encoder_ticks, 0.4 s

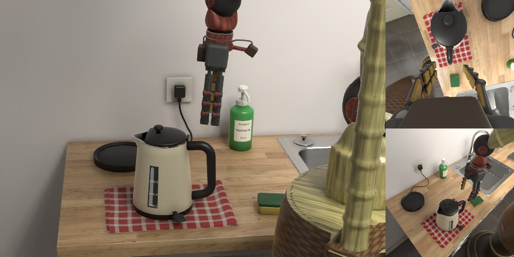R joints 15 -4 35 106 5 41 -50, 483 -104 1187, 5 4 -100, 53 -85 -1, 75. Torso joints 409. Camera -362 1112 1746, 55 -74 -38, -80 -60 2
2218,2002,2441,3250,2102,2520,1478,75,409

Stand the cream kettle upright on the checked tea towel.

done
